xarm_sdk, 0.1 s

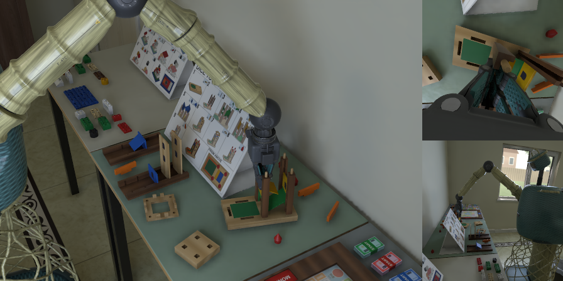R 808 -347 134, 1 1 -100, 97 -23 1, 4. Base. Camera 216 -1400 1140, 31 75 -58, 92 -39 -2
arm.set_servo_cartesian([808.2, -347.5, 134.4, 179.4, -0.7, 76.8])
arm.set_gripper_position(33)
base.move(0.0, 0.0, 0.0)

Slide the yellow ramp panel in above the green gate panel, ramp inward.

arm.set_servo_cartesian([808.4, -347.8, 134.0, 179.2, -0.2, 76.8])
arm.set_gripper_position(170)
